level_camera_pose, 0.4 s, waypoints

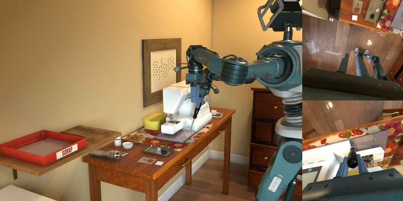R 285 432 1839, -24 96 17, -50 3 -86, 25. L 192 287 1350, 0 100 1, 49 0 87, 24. Base. Camera 1382, 0 21 98, 100 2 0
R571608710476596517450503414025 L548572587500600501549500587024 B500500500

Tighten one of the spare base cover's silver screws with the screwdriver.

R571608710475595517532525409000 L548572587500600501549500587025
